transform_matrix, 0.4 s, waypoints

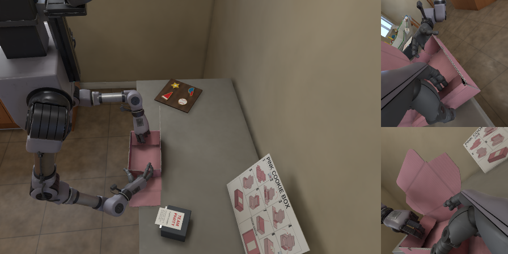R 283 -84 76, 12 98 -14, 99 -10 12, 96, tips 15 -18 120, 26 105 125, 5 107 125, -11 40 66, -27 38 60. L 329 128 56, 22 13 -97, 10 98 15, 49, tips 15 -17 125, 24 -82 125, 5 -80 126, -11 -40 66, -27 -38 59. Base. Camera 266 -819 1252, 22 61 -76, 97 -24 8
right matrix: -0.101 0.988 0.121 0.283 0.157 -0.104 0.982 -0.084 0.982 0.118 -0.145 0.076; gripper: 0.096; thumb: 0.015 -0.018 0.120; index: 0.026 0.105 0.125; middle: 0.005 0.107 0.125; ring: -0.011 0.040 0.066; little: -0.027 0.038 0.060
left matrix: -0.970 0.102 0.220 0.329 0.133 0.983 0.129 0.128 -0.203 0.154 -0.967 0.056; gripper: 0.049; thumb: 0.015 -0.017 0.125; index: 0.024 -0.082 0.125; middle: 0.005 -0.080 0.126; ring: -0.011 -0.040 0.066; little: -0.027 -0.038 0.059
base: 0.000 0.000 0.000

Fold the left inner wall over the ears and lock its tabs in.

right matrix: -0.103 0.994 0.038 0.283 0.145 -0.023 0.989 -0.090 0.984 0.107 -0.142 0.072; thumb: 0.016 -0.016 0.120; middle: 0.005 0.102 0.126; ring: -0.011 0.040 0.067
left matrix: -0.964 0.099 0.245 0.330 0.142 0.976 0.167 0.132 -0.223 0.196 -0.955 0.046; gripper: 0.043; thumb: 0.015 -0.023 0.125; ring: -0.011 -0.040 0.065; little: -0.027 -0.037 0.059
